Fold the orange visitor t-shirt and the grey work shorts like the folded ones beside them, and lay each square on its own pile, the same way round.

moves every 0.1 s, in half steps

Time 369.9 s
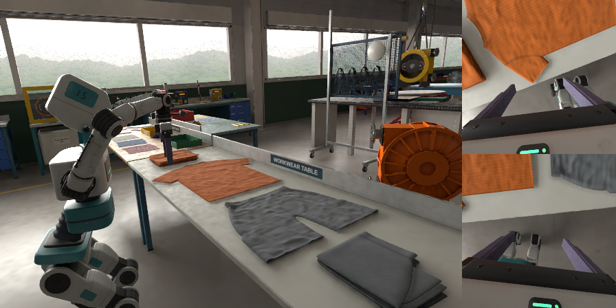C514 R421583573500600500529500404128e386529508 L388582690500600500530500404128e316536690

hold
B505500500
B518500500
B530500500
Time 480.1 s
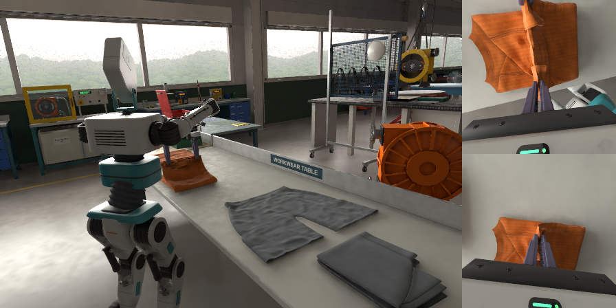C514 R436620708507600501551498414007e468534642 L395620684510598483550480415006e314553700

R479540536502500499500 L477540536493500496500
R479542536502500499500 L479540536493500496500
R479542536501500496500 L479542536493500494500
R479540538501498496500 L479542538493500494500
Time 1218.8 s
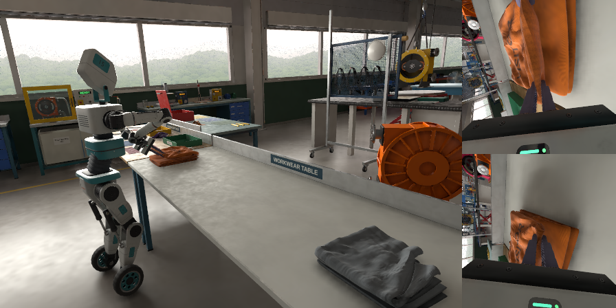C514 R366631786566562542448578466011e385551741 L341631826566562543448578467011e258558853

R507482504 L505482503
R509478506 L509480504500502500500
R509476506 L511478507
R511474507 L510474509500500500500
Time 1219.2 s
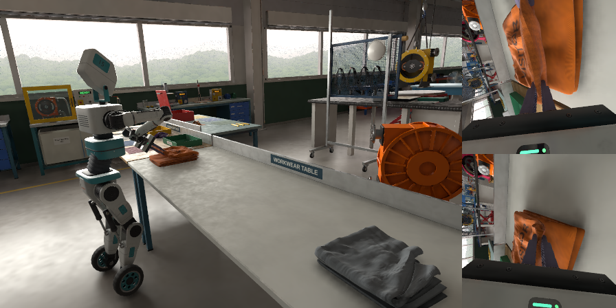C514 R368627787566562542448578466011e386547739 L343627827566562542447578467011e257555854

R513472507500502500500 L511472507
R514468509 L515468508
R516466510500500502500 L516466510500500502500
R516464510 L516462512
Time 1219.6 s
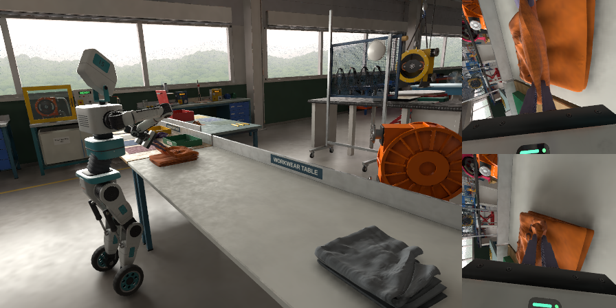C514 R371620789565563542447577466011e388542736 L346620828565563542447578466011e257550854

R518462510 L516462512e498468500
R518460512e507466481 L518462510498500500500e500466500
R520460513 L520460511
R520458513500500502500 L520460513
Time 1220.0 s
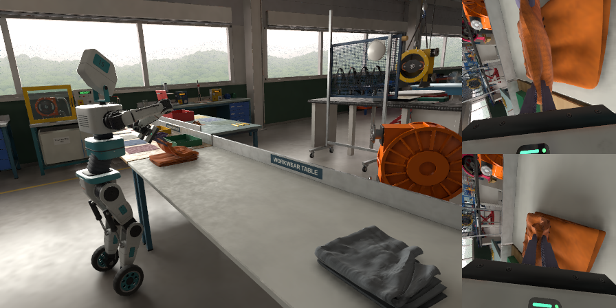C514 R375611792565564542447577466011e390535731 L350611831565564541446577465011e256543854

R520462513 L520462513500500500500
R520460513 L520460513
R522462513 L520460513
R522460513500500500500 L521460515500500502500
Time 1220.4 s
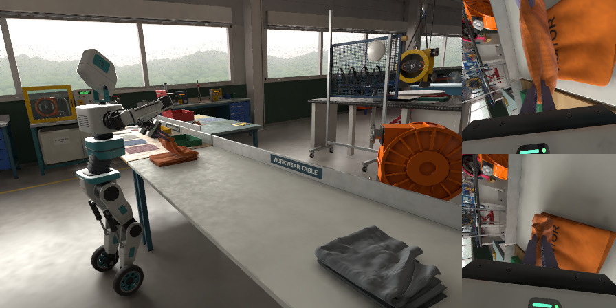C514 R379603795564564541446576465011e391530726 L354603834565564541446577465011e256538853

R522462513 L522462513
R522460513 L522460513
R522462513500500500500 L522460513
R522462513 L519462515500498500500e506474493
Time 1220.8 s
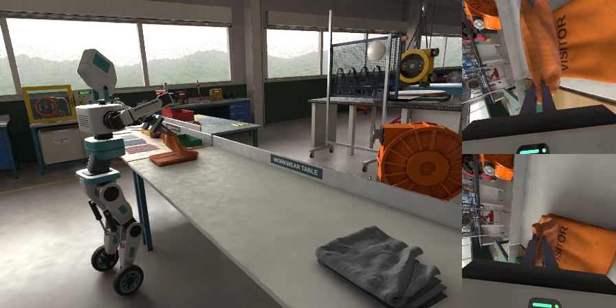C514 R384594798564565541445576465011e392525721 L359594837564565540445576465011e256533852

R523462514500500500500 L521462515
R521460515500500502500 L522462513
R521462515 L522462513500500502500
R523462514 L521462515
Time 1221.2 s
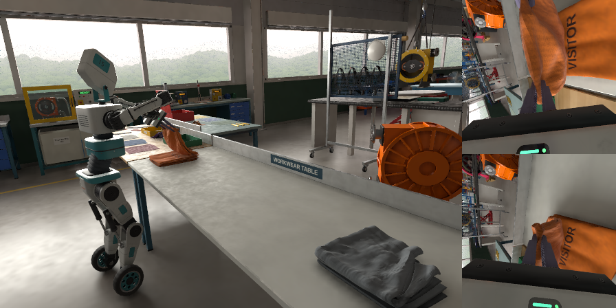C514 R389586801563566541444575464011e392522717 L364586840563566540445575464011e258528851

R523462514 L521460515
R522460513 L522460513
R522458513 L522460513
R523456514 L522458513
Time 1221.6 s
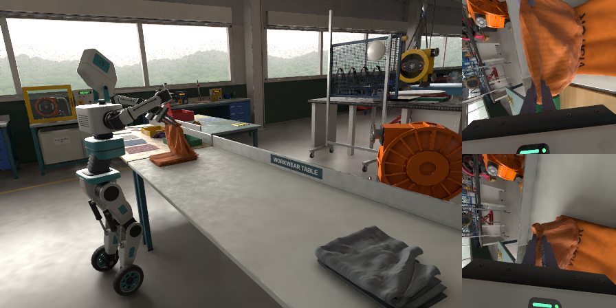C514 R394577804563566541445575464011e392519715 L369578843563567540444575464011e259525849

R522456513e494480490 L521456515e507478489
R522456513 L521456515
R522458513 L522456513
R523458516 L521458515
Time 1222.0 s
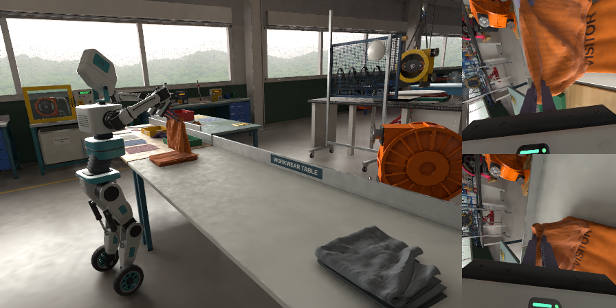C514 R399568807563566541444575464011e391515713 L373568846563567540444575463011e261521847

R525460516500498500500 L523460516
R525464516 L523464516
R527470517 L525470516
R527476517 L527476517
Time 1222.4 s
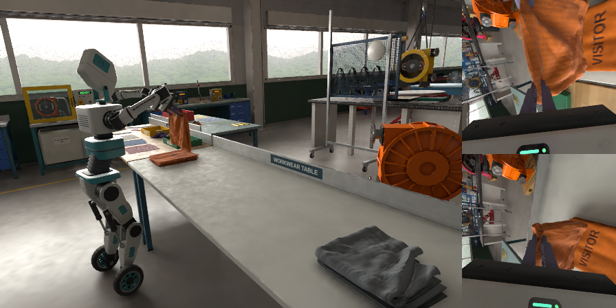C514 R404560811562567541444574463011e390514713 L378560849563567540444574463011e265519845

R529480517 L528482519502498499500
R530486519503500497500 L530486519
R532490522 L534488522503500497500
R536490523503500497500 L536490523
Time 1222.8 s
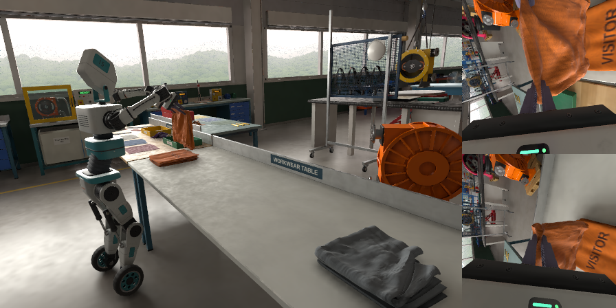C514 R411557815563566542445575464011e390515715 L385557854563566541445575464011e270519843

R537490525503500497500 L537490525503500497500e526500487
R540492524 L539490526503500497500e528500486
R542492524503500497500 L539492526503500495500e532504487
R541494526503500495500 L539496526
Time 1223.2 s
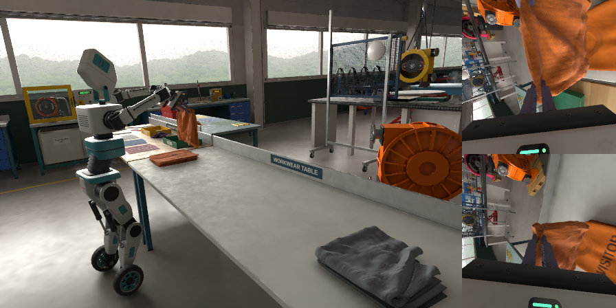C514 R419555821564564542446577465011e390516718 L394555859564564542447577465011e276520840

R539496526 L539498528503500497500
R538498523503500497500 L539496526503500497500
R536500523503500497500 L536500523503500495500
R534504522503500495500 L534504520503500495500
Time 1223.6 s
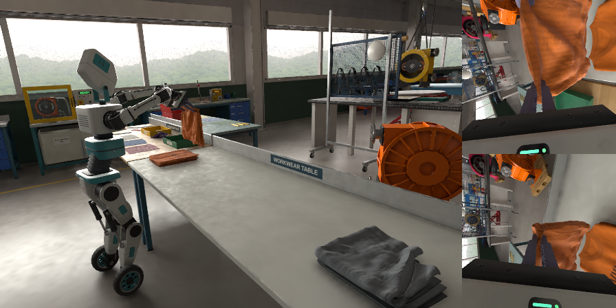C514 R428555826565562543448578466011e389519722 L402555865566562543448578466011e283523837

R532508520503500495500 L530506519503500495500
R529510517503500495500 L529510517503500495500
R525510516 L525512516
R523512516503500497500 L523512516503500497500
